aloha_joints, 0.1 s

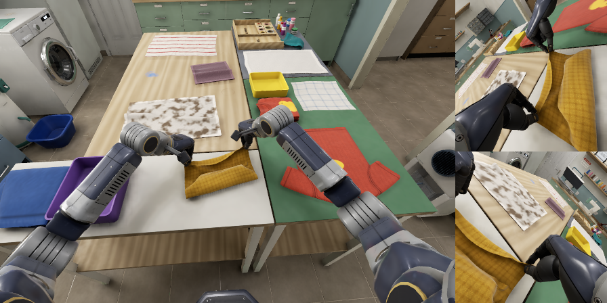R joints 25 49 -58 76 33 -66 12, 615 -95 59, 2 0 -100, 93 36 2, 0, tips 15 39 125, 17 52 126, 6 45 63, -10 41 56, -22 41 51. L joints 40 47 -68 90 43 -69 3, 548 111 60, 0 0 -100, -84 54 0, 0, tips 15 -39 125, 17 -52 126, 6 -44 63, -10 -41 57, -21 -41 52. Torso joints 623. Base. Camera 111 -4 620, 64 -3 -76, -5 -100 0
[0.691, 0.814, -1.189, 1.577, 0.745, -1.202, 0.049, 0.00, 0.015, -0.039, 0.125, 0.017, -0.052, 0.126, 0.006, -0.044, 0.063, -0.010, -0.041, 0.057, -0.021, -0.041, 0.052, 0.440, 0.862, -1.019, 1.334, 0.579, -1.153, 0.217, 0.00, 0.015, 0.039, 0.125, 0.017, 0.052, 0.126, 0.006, 0.045, 0.063, -0.010, 0.041, 0.056, -0.022, 0.041, 0.051, 0.623, 0.000, 0.000, 0.000]

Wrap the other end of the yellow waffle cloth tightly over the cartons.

[0.702, 0.830, -1.195, 1.615, 0.739, -1.223, 0.090, 0.00, 0.018, -0.063, 0.115, 0.020, -0.030, 0.116, 0.006, -0.045, 0.063, -0.010, -0.043, 0.056, -0.021, -0.041, 0.052, 0.475, 0.848, -1.020, 1.403, 0.588, -1.174, 0.200, 0.00, 0.017, 0.062, 0.116, 0.021, 0.029, 0.116, 0.006, 0.044, 0.063, -0.010, 0.043, 0.056, -0.021, 0.041, 0.051, 0.623, 0.000, 0.000, 0.000]
